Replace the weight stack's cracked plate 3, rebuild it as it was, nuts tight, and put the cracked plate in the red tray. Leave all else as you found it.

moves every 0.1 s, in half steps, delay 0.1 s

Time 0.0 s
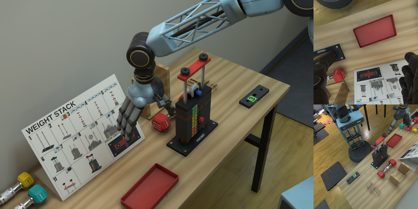C541 R482725489501600500413501451152t500408676i530590678m500590678r470590678e582602467

hold
Ri500503499r500503499
Ri500513494r500513494
Ri500520490r500520490
Ri500528482r500528482
Ri500522485r500522485
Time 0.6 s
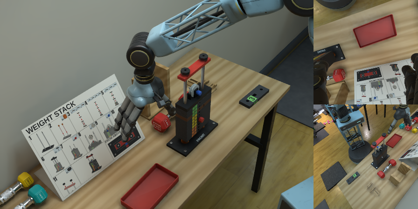C541 R482725489501600500413501451152t500408676i530609669m500590678r470609669e582602467

Ri500515489r500515489
Ri500508494r500508494
hold
hold
R511504505501498503500t500504500m500497500
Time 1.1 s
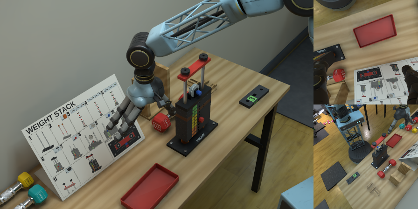C541 R482725489501600500413501451152t500407676i530624657m500590678r470624657e582602467

R527512513503496509500t500507500m500493500
R551522525505492518500t500510500m500490500
R570530532506488523500t500511500m500489500
R581536537507486529500t500510499m500490499
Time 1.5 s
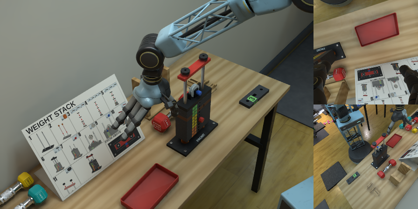C541 R490729493492600503415495447142t500416676i530623658m500581679r470623658e592597467

R587540539509486533500t500508499m500490499e582464490
R590542541512488532500t500506499m500489499e573470491
R588542545516488530500t500506500m500489500e563480499
R585544550519488525500t500507500m500489500e550490507
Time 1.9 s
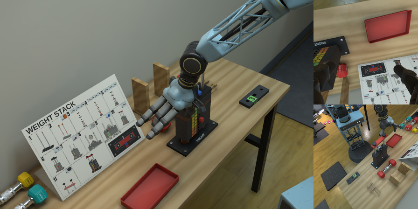C541 R507738501469595508424480438120t500425676i530623658m500568678r470623658e608591466

R583546553523488520500t500508500m500489500e538498516
R575546557526488515500t500508500m500488500
R569546563529488510500t500509500m500488500
R562544566529490503500t500509500m500488501
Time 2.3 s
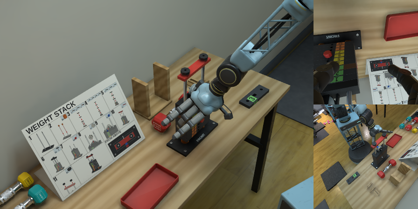C541 R524747513455587520434482428098t500433676i530623658m500555678r470623658e613592470

R553540564526492498500t500509500m500488500
R541532557519496493500t500509500m500488500
R529524546513500492500t500509500m500488500
R515514527t500509500m500488500
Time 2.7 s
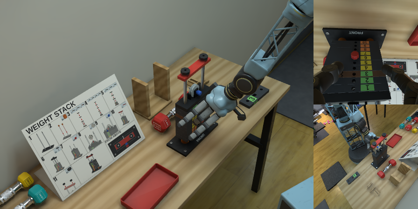C541 R534755526454583531438495422075t500442676i530623658m500541678r470623658e607594473

R505506511502502497500t500510500m500490500
R502500504t500511500m500495500
Rt500512500m500496500
Rt500512500m500498500
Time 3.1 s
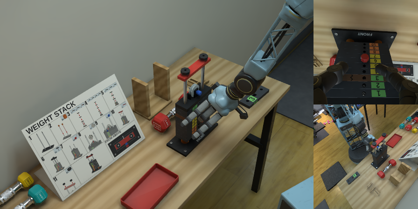C541 R536757528456584532437497422055t500452676i530623658m500530678r470623658e605595473

Rt500512500
Rt500501500m500498500
Rt500508498i500499500m500485496r500499500
R499502502t500502500i500501499m500500501r500501499
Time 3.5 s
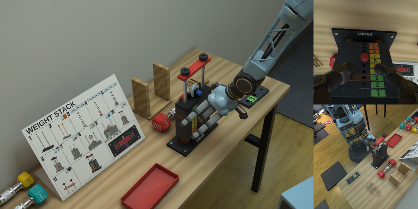C541 R536757528456584533437497422042t500463676i530623658m500528678r470623658e605595472

R498514503t500505500i500502498m500503501r500502498
R494526506t500501500m500506501
R493534507t500503500i500505496m500504500r500505496
R493536507t500502500i500503497m500497500r500503497
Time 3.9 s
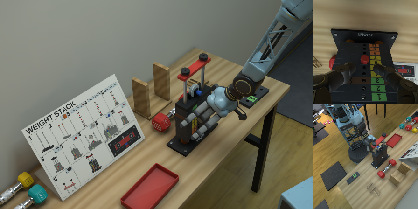C541 R535760529456584533437497423037t500467676i530622660m500527678r470622660e601598476

R493532507t500505500
R496526507i500501499m500496500r500501499
R498514503t500505500
Rt500501500m500498500
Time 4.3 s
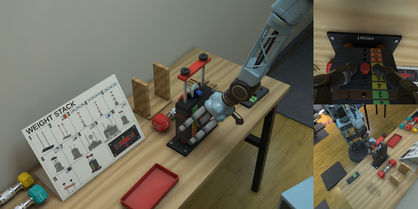C541 R534766531456584533437497422031t500470676i530624657m500525678r470624657e597601479

Rt500506498i500497503m500490497r500497503
Rt500501500i500499500m500499500r500499500
Rt500504500m500497500
Ri500501499m500498501r500501499
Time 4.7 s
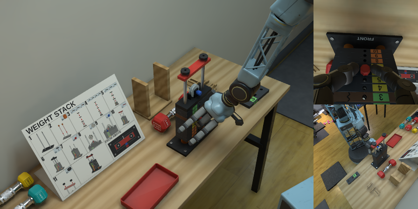C541 R534767531456584533437497423021t500474675i530624658m500519677r470624658e597602479

Rt500503501m500497501
Rt500504501m500497501
Rt500500501m500499500
Rt500511496i500500499m500482492r500500499
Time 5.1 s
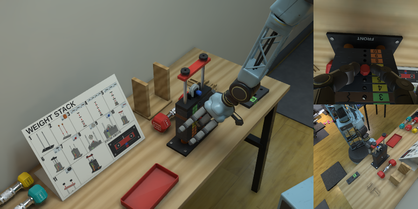C541 R534767531456584533437497423018t500477676i530623659m500518679r470623659e597602479

Rt500521490i500496503m500467482r500496503
Rt500524488i500492506m500465480r500492506
Rt500524489i500493506m500466482r500493506
Rt500524489i500495504m500464481r500495503
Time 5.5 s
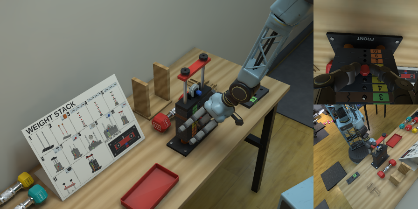C541 R534767531456584533437497423014t500479675i530615665m500516677r470615665e597602479

Rt500525488i500498502m500462479r500498502
Ri500497502r500497502
Rr500493504
Rr500494503
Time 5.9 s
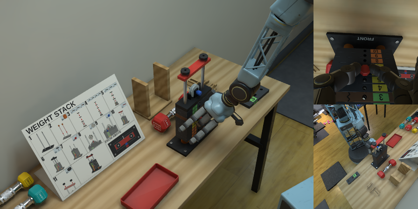C541 R534767531456584533437497423013t500479675i530608670m500516677r470609669e597602479

hold
Rr500496502
Rr500494503
hold
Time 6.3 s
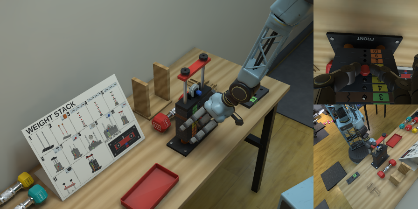C541 R534767531456584533437497423013t500479675i530606672m500516677r470602673e597602479

R501500498
R506500494498500496500r500496502
R511498491493500493500
R515498488492500490500
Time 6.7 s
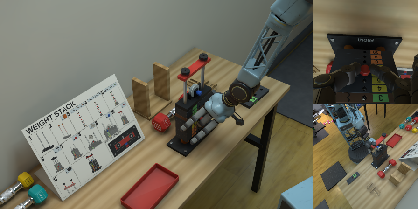C541 R534767530458585532437498423013t500479675i530606672m500516677r470597676e597601479

R515498488492500490500
R513500487492500490500
R515500488489500491500
R515500488489500491500
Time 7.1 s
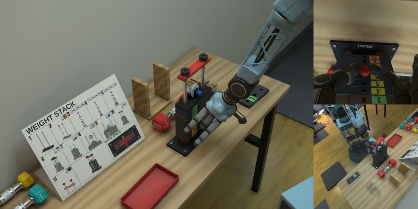C541 R538767527464589527437498423013t500479675i530606672m500516677r470595676e599600477

R515500488492500490500
R514504486496500492500
R513506487t500518493i500501499m500472487
R510504492t500505498m500491497
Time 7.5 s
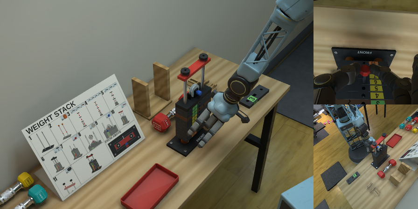C541 R541767524469592523436498423014t500479675i530606672m500516677r470595676e601599477

R504502498498500499500t500499500i500501500m500500501
Rm500500499
Rt500499500i500503498m500500499
Rm500500499
